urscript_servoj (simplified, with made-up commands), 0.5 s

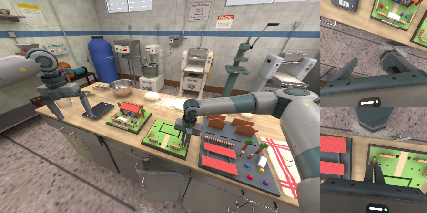R joints 94 41 -105 119 -94 78 -75, 521 -183 48, 0 0 -100, 45 89 0, 6. L joints 105 57 -88 102 -79 102 -133, 575 366 252, 0 0 -100, 0 -100 0, 128. Torso joints 751. Base. Camera 144 -7 593, 81 -7 -58, -9 -100 0
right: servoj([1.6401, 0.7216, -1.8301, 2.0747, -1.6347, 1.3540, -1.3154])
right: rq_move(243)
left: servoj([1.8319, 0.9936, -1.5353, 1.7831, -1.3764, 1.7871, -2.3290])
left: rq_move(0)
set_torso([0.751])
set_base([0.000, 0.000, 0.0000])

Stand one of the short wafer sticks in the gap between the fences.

right: servoj([1.6388, 0.7222, -1.8310, 2.0749, -1.6357, 1.3537, -1.3157])
right: rq_move(221)
set_base([0.000, 0.000, 0.0003])
